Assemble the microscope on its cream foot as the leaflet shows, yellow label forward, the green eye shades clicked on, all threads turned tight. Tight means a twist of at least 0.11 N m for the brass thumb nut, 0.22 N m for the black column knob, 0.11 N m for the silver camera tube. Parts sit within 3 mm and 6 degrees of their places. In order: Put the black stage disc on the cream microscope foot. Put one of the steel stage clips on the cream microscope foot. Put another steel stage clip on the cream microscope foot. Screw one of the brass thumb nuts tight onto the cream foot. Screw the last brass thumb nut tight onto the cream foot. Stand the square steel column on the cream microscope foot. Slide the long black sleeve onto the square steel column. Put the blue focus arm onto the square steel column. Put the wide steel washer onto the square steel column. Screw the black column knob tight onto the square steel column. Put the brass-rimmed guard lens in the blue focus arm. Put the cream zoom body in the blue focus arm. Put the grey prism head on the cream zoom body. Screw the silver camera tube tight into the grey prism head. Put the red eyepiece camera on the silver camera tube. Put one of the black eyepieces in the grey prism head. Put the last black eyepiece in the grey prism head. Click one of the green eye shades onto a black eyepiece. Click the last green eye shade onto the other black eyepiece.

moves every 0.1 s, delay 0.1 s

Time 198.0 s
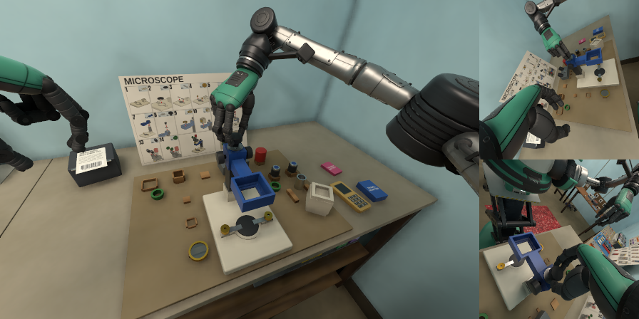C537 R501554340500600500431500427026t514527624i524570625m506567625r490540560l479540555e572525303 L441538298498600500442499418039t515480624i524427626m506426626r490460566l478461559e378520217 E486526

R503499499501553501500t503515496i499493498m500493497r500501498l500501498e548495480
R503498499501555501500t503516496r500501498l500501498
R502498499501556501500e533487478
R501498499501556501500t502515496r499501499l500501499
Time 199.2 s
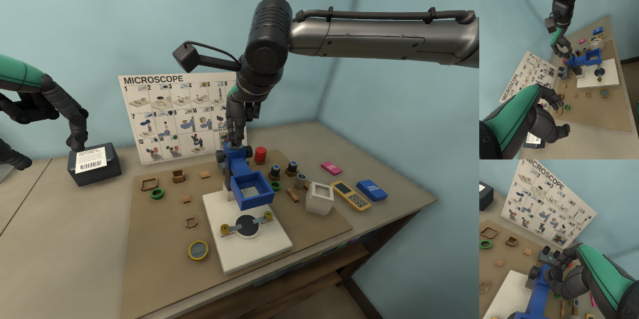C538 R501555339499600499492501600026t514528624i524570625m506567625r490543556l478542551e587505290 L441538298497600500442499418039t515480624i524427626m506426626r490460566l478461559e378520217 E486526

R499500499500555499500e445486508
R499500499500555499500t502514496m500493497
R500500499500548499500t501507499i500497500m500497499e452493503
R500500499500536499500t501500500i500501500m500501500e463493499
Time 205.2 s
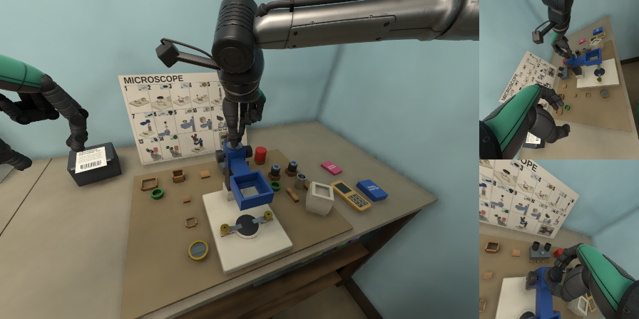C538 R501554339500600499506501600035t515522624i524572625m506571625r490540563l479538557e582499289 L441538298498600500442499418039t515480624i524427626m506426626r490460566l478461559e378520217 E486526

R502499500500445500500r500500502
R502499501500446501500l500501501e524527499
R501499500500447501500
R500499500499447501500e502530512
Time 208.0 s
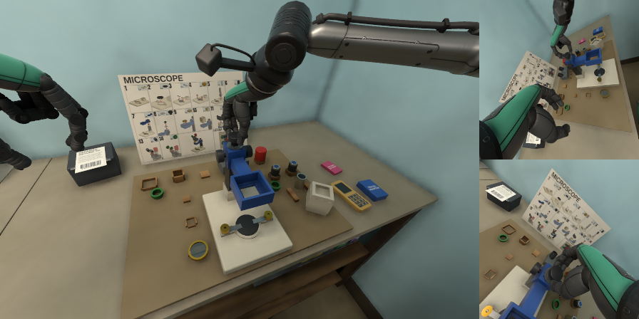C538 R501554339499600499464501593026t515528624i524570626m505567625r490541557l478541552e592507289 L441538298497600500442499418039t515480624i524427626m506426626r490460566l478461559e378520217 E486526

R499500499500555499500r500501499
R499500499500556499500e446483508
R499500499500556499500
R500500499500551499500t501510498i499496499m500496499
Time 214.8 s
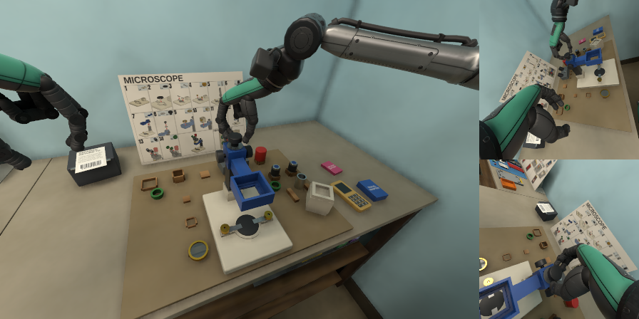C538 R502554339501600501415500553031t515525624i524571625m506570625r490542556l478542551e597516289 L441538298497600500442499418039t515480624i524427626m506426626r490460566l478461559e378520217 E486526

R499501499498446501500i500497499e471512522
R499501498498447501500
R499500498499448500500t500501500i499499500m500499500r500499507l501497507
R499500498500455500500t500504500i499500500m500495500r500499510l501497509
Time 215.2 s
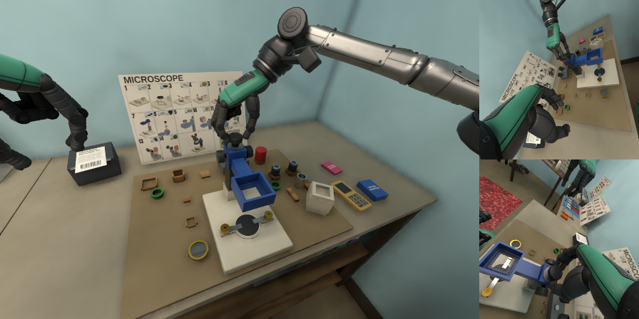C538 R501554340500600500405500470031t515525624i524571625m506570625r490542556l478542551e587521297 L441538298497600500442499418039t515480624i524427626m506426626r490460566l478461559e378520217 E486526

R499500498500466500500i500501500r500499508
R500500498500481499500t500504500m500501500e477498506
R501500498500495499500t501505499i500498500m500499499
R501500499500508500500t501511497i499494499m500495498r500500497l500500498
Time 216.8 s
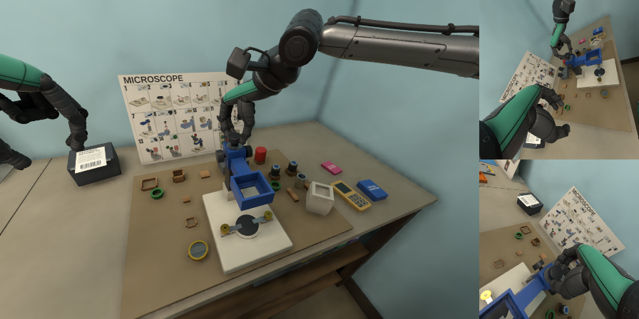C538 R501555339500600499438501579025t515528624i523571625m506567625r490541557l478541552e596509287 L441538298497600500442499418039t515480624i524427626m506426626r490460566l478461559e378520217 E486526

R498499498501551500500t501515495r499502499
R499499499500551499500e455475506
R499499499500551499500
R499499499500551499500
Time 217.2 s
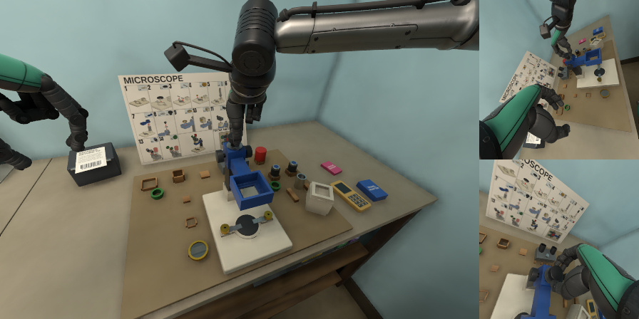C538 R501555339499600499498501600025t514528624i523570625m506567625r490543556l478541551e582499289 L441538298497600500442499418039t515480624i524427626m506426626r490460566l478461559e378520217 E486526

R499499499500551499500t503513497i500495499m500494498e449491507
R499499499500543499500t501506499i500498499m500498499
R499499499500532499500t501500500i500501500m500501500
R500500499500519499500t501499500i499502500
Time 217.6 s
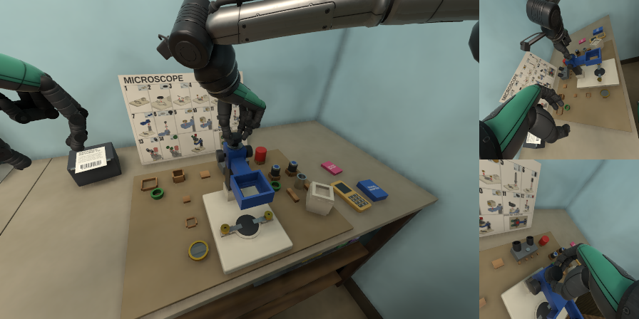C538 R501555339499600499570501572026t513527624i524570625m506567625r490543556l478541551e563494291 L442538298497600500442499418039t515480624i524427626m506426626r490460566l478461559e378520217 E486526

Rt502499500i500502500m500502500
Rt502499500i500503500m500502500
Rt501499500i500501500m500502500
Rt501499500i500499500
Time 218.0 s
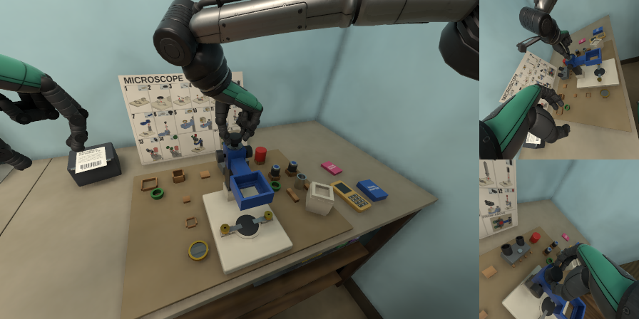C538 R501555339500600499581500559032t513524624i524573625m506570625r490543556l478541551e559495292 L441538298497600500442499418039t515480624i524427626m506426626r490460566l478461559e378520217 E486526

R501500499500491500500
R501499499500479500500e517498497
R501499499500464500500
R501499499499452500500t500501500e543504494
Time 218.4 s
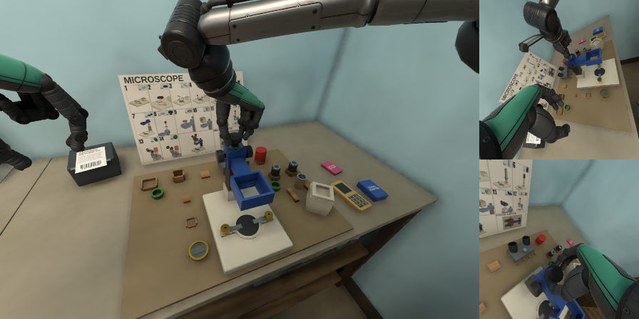C538 R501555339500600499567500574032t513523624i524571625m506570625r490543556l478541551e562495291 L441538298498600500442499418039t515480624i524427626m506426626r490460566l478461559e378520217 E486526

R502499499499446500500
R502498499500444501500t500499500m500501500r500499501l500499501e552517493
R501498500500444501500r500499502l500499502
R501498500501444501500t501498500r500498505l500499503
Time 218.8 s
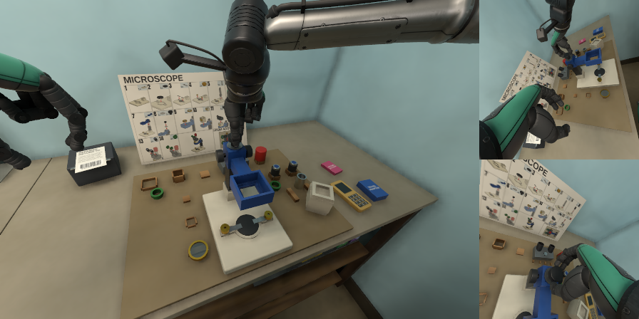C538 R501555339500600499495501600033t513523624i524571625m506571625r490543556l478541551e582498289 L441538298498600500442499418039t515480624i524427626m506426626r490460566l478461559e378520217 E486526

R502499500500446501500l501499506e534530497
R502499500500448501500r500500502
R501500500500448501500r500500502
R500500500500449501500r500500502e503537514
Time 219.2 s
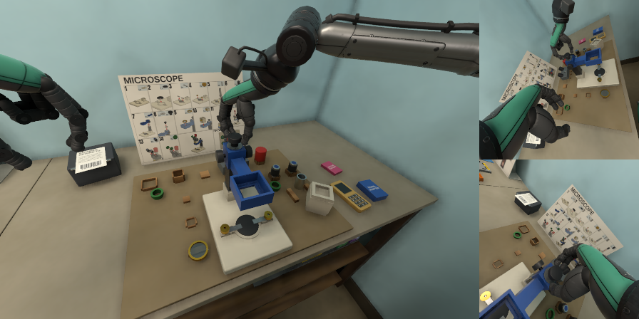C538 R501554339501600500427501568035t514522624i524572625m506571625r490541561l478539557e596510287 L441538298497600500442499418039t515480624i524427626m506426626r490460566l478461559e378520217 E486526

R500500500499448501500
R500501500499446500500r500500502
R499500499499444500500
R498501498499443500500r500499501
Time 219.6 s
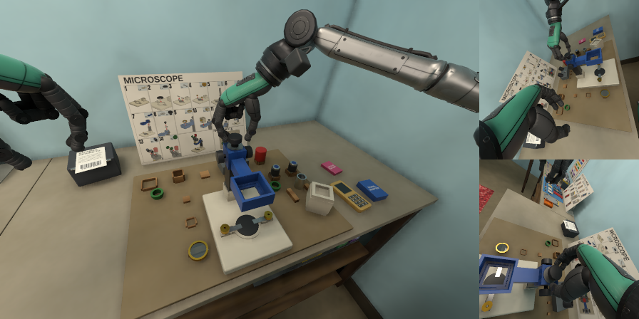C538 R501554340501600501400501498035t514522624i524572625m506571625r490541563l478540558e593522294 L441538298497600500442499418039t515480624i524427626m506426626r490460566l478461559e378520217 E486526

R498501498499443500500i500499500e450505522
R499501498499444500500
R499500498499449500500e445495513
R499500498499460499500
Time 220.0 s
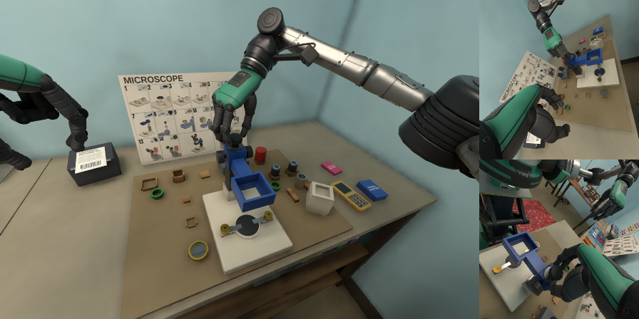C538 R501555340499600500433499426035t514522624i524572625m506571625r490540564l478540558e575525303 L441538298497600500442499418039t515480624i524427626m506426626r490460566l478461559e378520217 E486526

R500498498500474499500
R501499498501488499500
R501500499501496499500
Rr500500501l500500501
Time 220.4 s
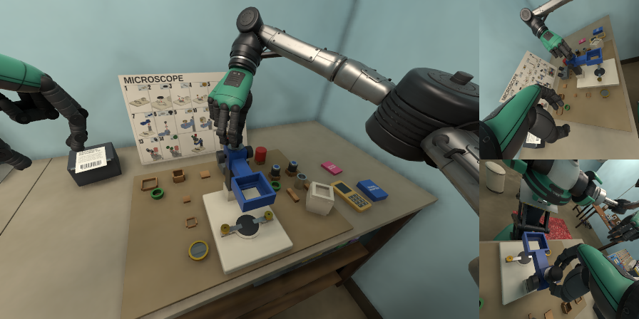C538 R501555339499600500460500408034t514522624i524572625m506571625r490540564l478540558e563524305 L441538298497600500442499418039t515480624i524427626m506426626r490460566l478461559e378520217 E486526

hold
R500500499500501500500t501505500i500495500m500496500r500500502l501500502
hold
R501499499500502500500i500501500m500496500
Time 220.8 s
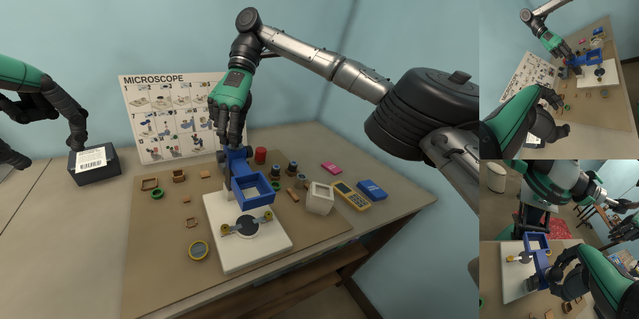C538 R501555340500600500460500408032t514523624i524571625m506570625r490540565l478539559e562524305 L441538298497600500442499418039t515480624i524427626m506426626r490460566l478461559e378520217 E486526

Rt501500500i500499500m501500500
R501500499500505500500t501511497i499493498m500495498r500500499l500500499
R501500499500510500500t502521494i499488497m500490496r500500497l500500497
R501500499501521500500t502522493i499488497m499489496
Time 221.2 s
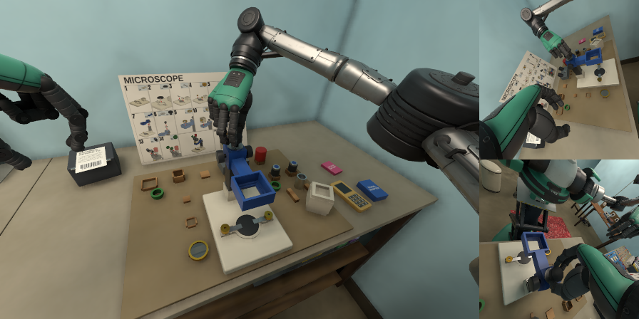C538 R501555340500600500457500410028t515526624i524569625m506568625r490540566l479539560e563524305 L441538298497600500442499418039t515480624i524427626m506426626r490460566l478461559e378520217 E486526

R501499498501538500500t503522493m499489496r500500497l501500497e539499493
R502499499501551500500t504525492i498487497m499488496r500500497
R503499499500556501500t505528490i497486496m500486495l501500498e552495482
R502498499501553502500t505530488i497484495m500485494r500500497l500500498
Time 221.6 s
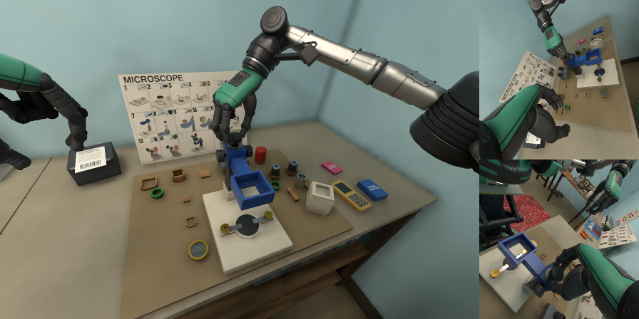C538 R501554340501600500414501450025t514527624i524568625m506567625r490540561l479539556e578524301 L441538298498600500442499418039t515480624i524427626m506426626r490460566l478461559e378520217 E486526

R502498499501544502500l500500498
R501498499501537501500t505530489r500501497l500500498
R501498500501534500500l500501498
R501498499501534500500e513489488
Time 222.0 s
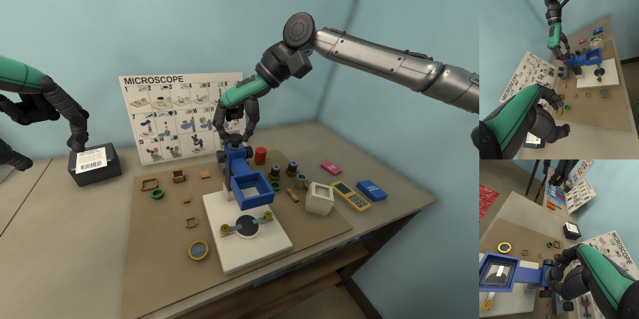C537 R501555340500600500400500504025t514528624i524568625m506567625r490540559l479540553e593522294 L441538298498600500442499418039t515480624i524427626m506426626r490460566l478461559e378520217 E486526

R501498498500534501500r500501498l500501499
R501498498500533501500
R501498499501533500500e501484493
R500498499501534500500r499502499l500501499
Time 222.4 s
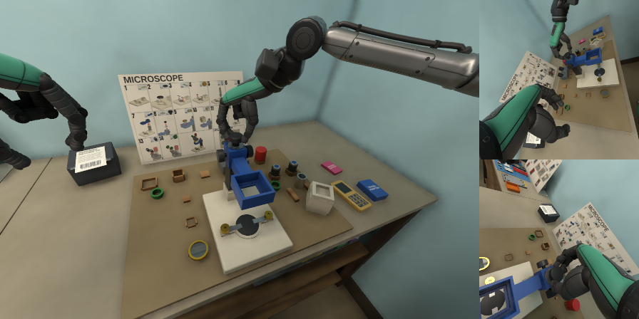C538 R502554339500600500416500555025t514527624i524568625m506567625r490541556l478541552e598517289 L441538298497600500442499418039t515480624i524427626m506426626r490460566l478461559e378520217 E486526

R500498498500534500500
R499498498500534500500
R499498499500533500500e483481502
R499499498500533500500
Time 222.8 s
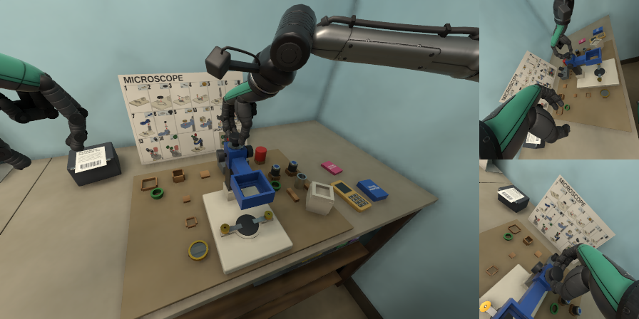C538 R501555339500600500452500588025t514527624i524568625m506567625r490543556l478542551e595511288 L441538298497600500442499418039t515480624i524427626m506426626r490460566l478461559e378520217 E486526

R500499498500534500500
R500499498500534499500
R500499499500534499500e469484506
R500499499500534500500
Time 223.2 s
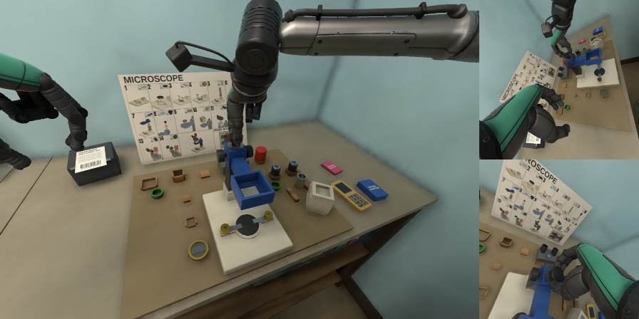C538 R501555339499600499493501600025t513527624i524568625m506567625r489543556l478542551e586504290 L442538298497600500442499418039t515480624i524427626m506426626r490460566l478461559e378520217 E486526

R500500498500534500500t508530489
R500500498500534499500e466490505
R500500498500533499500t511530488
R500500499500533500500
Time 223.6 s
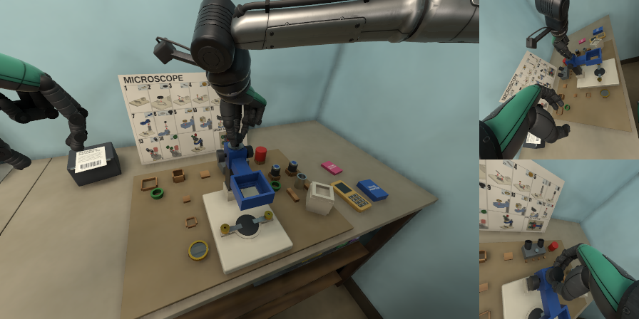C538 R501555339500600499546501589024t510528624i524567625m506568625r489543556l478542551e574499292 L441538298497600500442499418039t515480624i524427626m506426626r490460566l478461559e378520217 E486526

R500500499500534500500e468499505
R500500498500530500500
R501499498500521499500t514530488m499484493e478496499
R501499498500515499500e483495497
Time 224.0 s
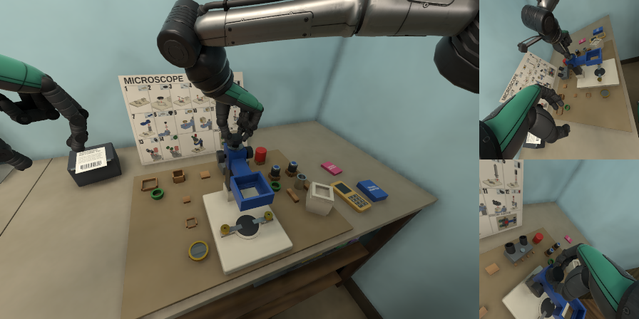C538 R501556339499600499579501561024t508528623i525566625m507568625r489543556l478542551e562498294 L441538298497600500442499418039t515480624i524427626m506426626r490460566l478461559e378520217 E486526

R501499499500513500500e486496497
R501499499500512501500t517530488
R501499498500512500500
R501499498500511500500
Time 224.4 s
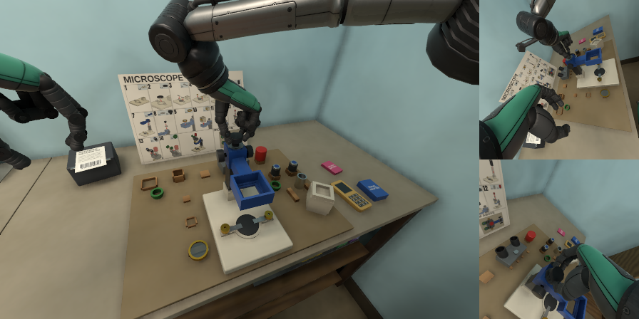C538 R501555339499600499588501547023t509528623i525566625m506567625r489543556l478542551e556496292 L442538298497600500442499418039t515480624i524427626m506426626r490460566l478461559e378520217 E486526

R501500499500498500500t519530487
R501499499
hold
hold
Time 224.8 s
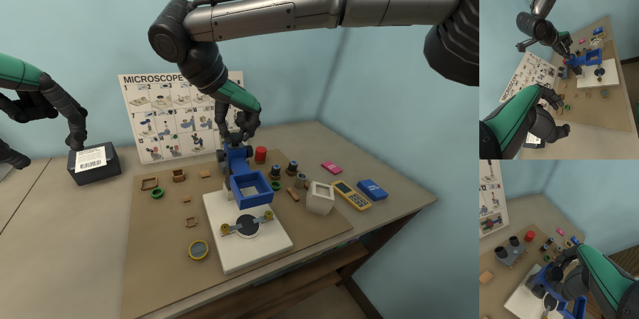C538 R501555339500600499588501548024t511528623i525567625m506567624r489543556l478542551e556496293 L442538298497600500442499418039t515480624i524427626m506426626r490460566l478461559e378520217 E486526

hold
Rt518531487i496484495 Li500499500
Lt499504501i499494501m500505497
Lt499514502i497483502m499518485
Lt500524500i496477500m499529465
Lt500525498i494476497m500522459
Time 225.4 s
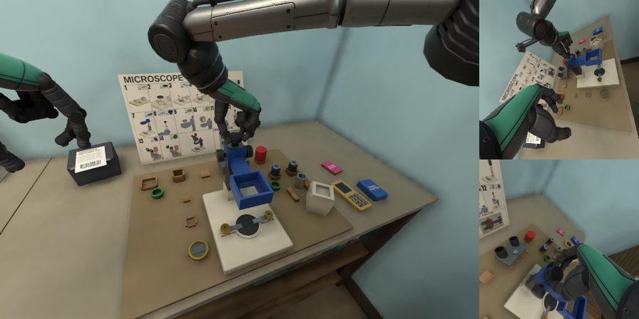C538 R501555339500600499588501548024t512528623i525567625m506566624r489543556l478542551e556496293 L442538298497600500442499418048t515490626i522414628m505441615r490460566l478461559e378520217 E486526

Lt500518497i494485497m501508471
Li496493498m501502488
Lm501501494
Lm500500496
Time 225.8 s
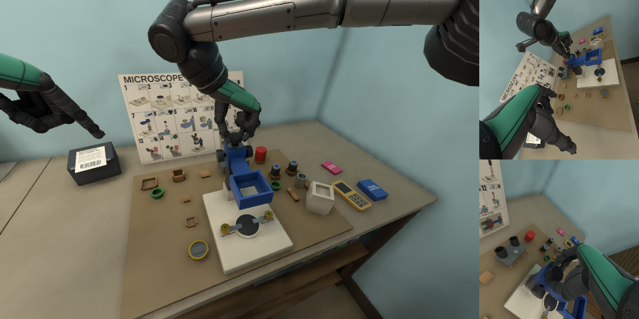C538 R501555339500600499588501548024t512528623i525567625m506566624r489543556l478542551e556496293 L442538298497600500442499418072t515512623i515394624m506457578r490460566l478461559e378520217 E486526

Rt513523492i497488496m499490496 L502499499t500492502i500502501
Rt504507499i499496499m500497499 L506497499500498500500t500486501i500507501
Rt500499500i500501500m500501500 L513498499500495500500t500485501i500512501
Rt500499500i500501500 L523510500500490500500t500489500i500513500
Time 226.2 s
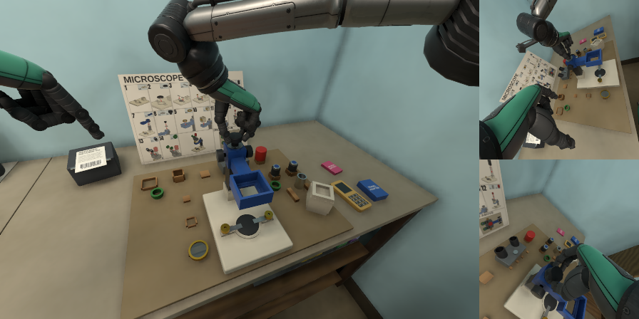C538 R501555339500600499588501547026t511526624i526567625m506566624r489543556l478542551e556496293 L443537298498600500444499417058t515501625i515402625m506456575r490460566l478461559e378519217 E486526

R500499499t501499500i500502500m500502500 L531525500500485500500t500490500i500511500
R500499499t501499500i500502500m500503500 L536537501500481500500t500495500i500505500
R500497499t502494499i500506500m500507500r500499502l500499501 L538544501501478500500t500496500i500505500e511487526
R501491499500499500500t503493500i499504500m500505500r500498504l500498504 L538547501501477500500t501490500i501511500m500500498r500500499l501500499e516483533
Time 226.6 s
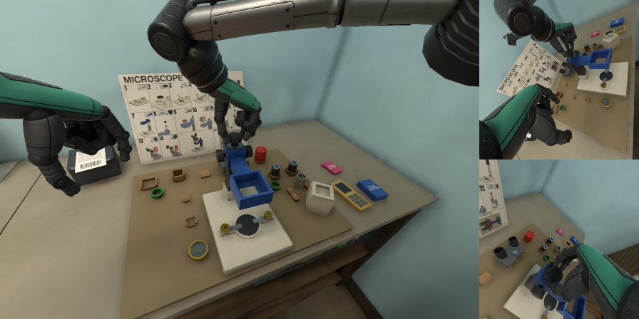C538 R501555339500600499589501546031t511524624i526570625m506570625r490543556l478542551e556496293 L456549299497600500465499406041t515491624i515414625m506456575r490460566l478461559e380516223 E486526

R504484499500496500500t503496500r501497505l501497504 L537549500501477500500t500499500i500502500m500500499r499500500l501500500
R512479500500488501500t502500501i499500500m500500501r500499506l501499505 L535550500501477500500t500491499i500509499m500500499r500500499
R521479501500480501500 L533551500501477500500t499504500i499497500m500500501r500500501l500500501
R529481502500472500500i499500500r500500504l501500503e546494488 L532552500500477500500t500504500e542498556
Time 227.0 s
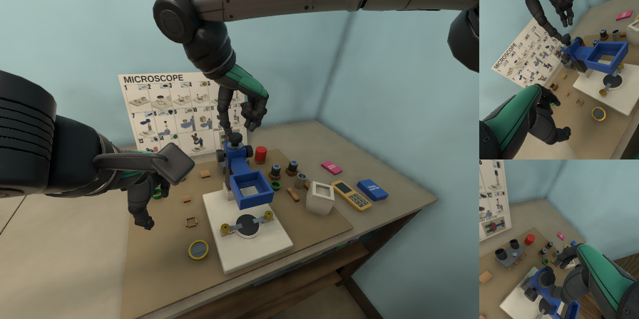C538 R504548339499600499582501557039t515519624i525573625m506574625r490540562l478539556e560494291 L470570299497600501498501400029t515484624i515423625m506456574r490460565l479461559e390510240 E486526

R533485503501468500500r500500502e553500486 L530552499500478500500e546504554
R536489503501467500500r500500502l500500502e558508485 L524548499501480500500i500498500e543511545
R536492503500467500500l500500501 L517541499501484500500e535517535
R536494503500466500500e557529486 L509529500500490500500e522514521
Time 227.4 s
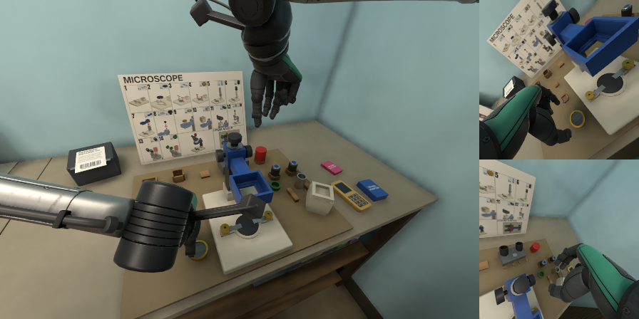C538 R518543341499600500549500587039t515520624i524574625m506573625r490541565l479539559e582494285 L481591299497600501527501404037t515489624i515418625m506456574r490460566l479461560e407512262 E486526

R536496503500466500500e554538486 L504518499500495500500
R537499503500467499500 L502508499
R537498504500467499500 L501501499501499499500
R537500503500466500500 L500500499
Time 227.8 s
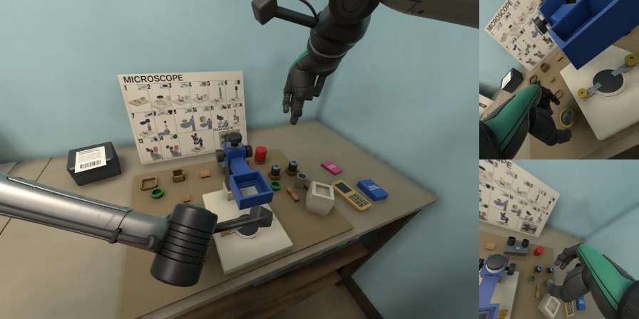C538 R533541343500600500501500600039t515520624i524574625m506573625r490541566l479539559e605508278 L483597300497600501534501406038t515489624i515417625m506456574r490460566l479461560e414516268 E486526

R537501503500466500500 L499500499500500500500
R537501504500466500500
R537502504500466500500
R536503504500466500500
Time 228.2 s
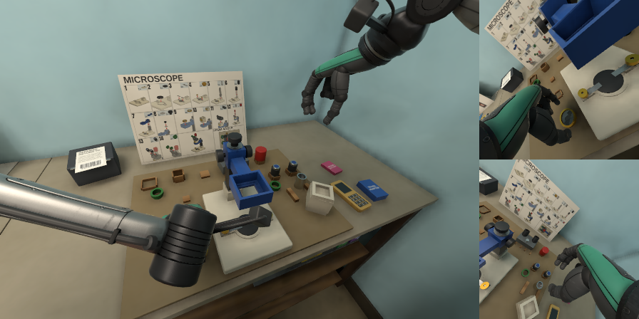C538 R548541345500600500454500589039t515520624i524574625m506573625r490541566l479539559e617521269 L483597300498600501534501406038t515489624i515417625m506456574r490460566l479461560e414516268 E486526

R536505504500467500500
R536507504500467500500
R534508503500467500500
R530511503500469500500e495496507
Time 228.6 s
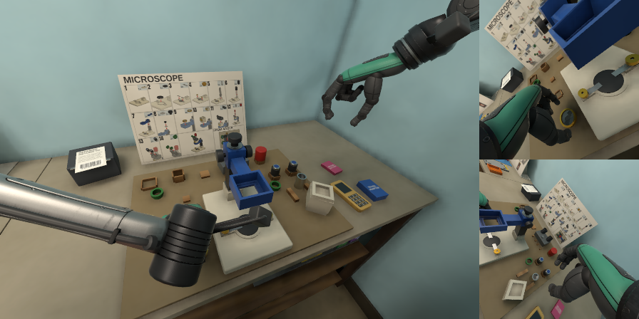C538 R564543347499600500418499557039t515520624i524574625m506573625r490541566l479539559e620527266 L483597300498600501534501406038t515489624i515417625m506456574r490460566l479461560e414516268 E486526

R525513502501473500500
R517513501501481499500
R510513500500489499500
R505508500
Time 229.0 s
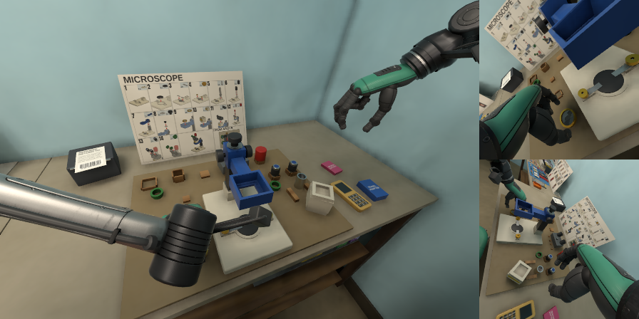C538 R573549348499600500404499526039t515520624i524574625m506573625r490541566l479539559e619527268 L483597300498600501534501406038t515489624i515417625m506456574r490460566l479461560e414516268 E486526

hold
hold
L500501499
L500506499
L500512499
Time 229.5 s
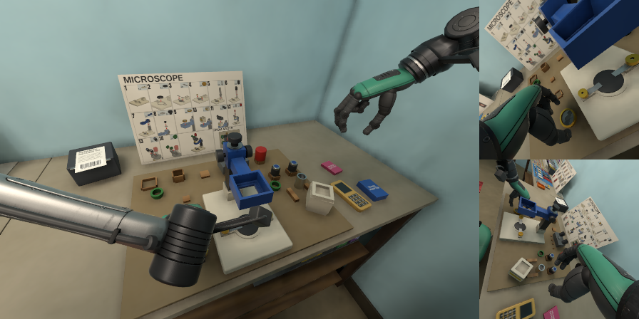C538 R574550348500600500403500525039t515520624i524574625m506573625r490541566l479539559e619527269 L483597300498600501534501406038t515489624i515417625m506456574r490460566l479461560e414516268 E486526

L500515498
L500514498t500497500i500503500
L500508499t500494500i500505500
R500499498 Lt500495500i500505500
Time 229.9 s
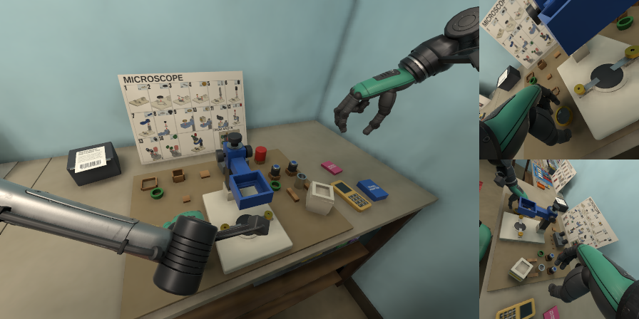C538 R574550348500600500403500525039t515520624i524574625m506573625r490541566l479539559e619527269 L483603299498600501534501406037t515489624i515418625m506456574r490460566l479461560e415519269 E486526

L500500499t500496500i500505500
Lt500496500i500505500
Li500505500
Lt500496500i500505500
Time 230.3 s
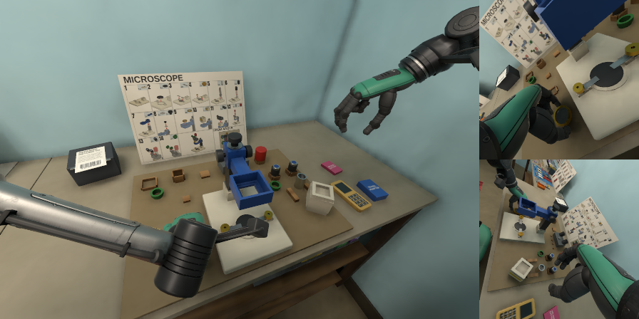C538 R574550348500600500403500525039t515520624i524574625m506573625r490541566l479539559e619527269 L483604300498600501534501406028t515483624i515424626m506456574r490460566l479461560e415520270 E486526

L500499499t500498499i500503499r500500499
Lt501493499i501507499m500500497r500500497l500500498
Ll501500497
L500498499i501507499m500500497r500500497
L500493500t500493499i500508499m500500497r500500497l501500497
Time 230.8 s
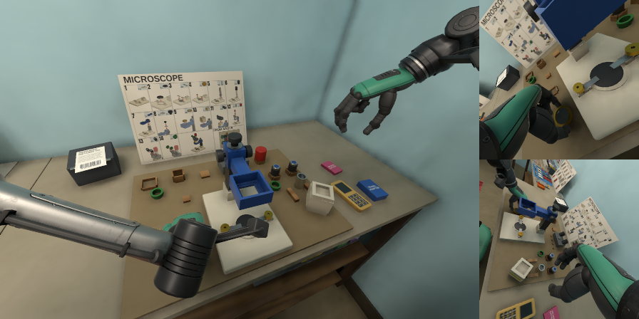C538 R574550348500600500403500525039t515520624i524574625m506573625r490541566l479539559e619527269 L483604299498600501534501406025t515481624i515426625m506456572r490460564l479461558e415520270 E486526

L500485500500502500500m500500497r500500497
L501472502500507500500m500500497r500500497l500500498e490484489
L501461505500512500500m500500497r500499497l500500498e486477482
L502452512501516500500e481477478
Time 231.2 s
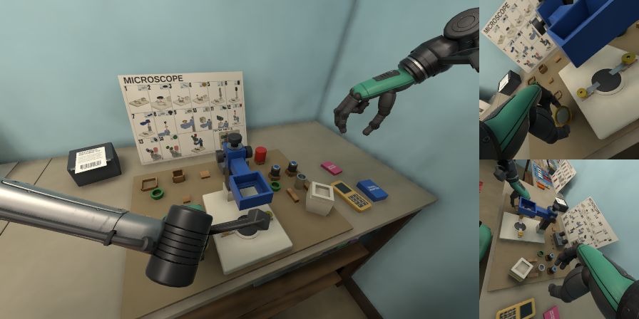C538 R574551348500600500403500525039t515520624i524574625m506573625r490541566l479539559e619527269 L483598300498600501530501405025t515481624i515427626m506456568r490460561l479461555e413517267 E486526

L503448517500519500500i501507499m500500497l500499498e481484478
L507445525501521500500e487486482
L511451527501522500500m500499499r499499499l500499499e495492490
R500500499 L518457526501520500500e502494498
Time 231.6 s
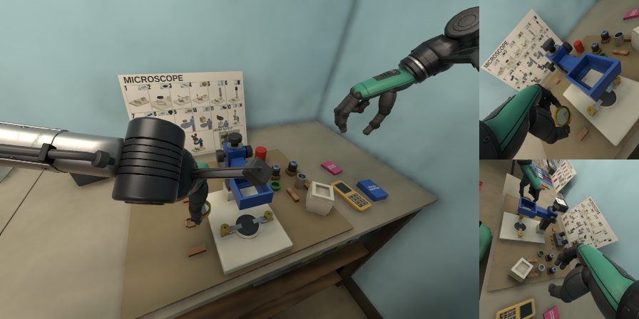C538 R574550348500600500403500525039t515520624i524574625m506573625r490541566l479539559e619527269 L485574309497600502500502400025t515481624i515427626m506456565r490459558l479460553e406508259 E486526

L524464522501518500500e511496506
L533472514500518500500e517496511
L539480505501518500500
L540492495501517500500
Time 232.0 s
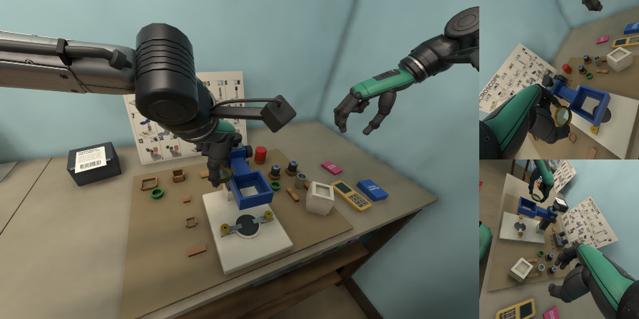C538 R574550348500600500403500525039t515520624i524574625m506573625r490541566l479539559e619527269 L497560317497600502473501404026t515481624i515427626m506455565r490459558l478459552e410505260 E486526

L536503489501515500500
L524510490501510500500
L512511493501505500500
L504507496
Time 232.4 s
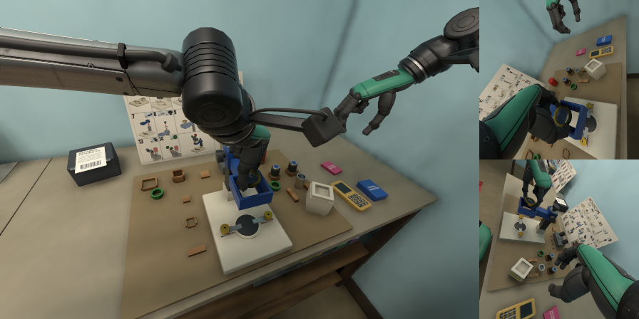C538 R574550348500600500403500525039t515520624i524574625m506573625r490541566l479539559e619527269 L509562314497600503456502410026t515481624i515427626m506455565r490459558l478459552e417506265 E486526

hold
L500500499500500499500
L500500499
hold
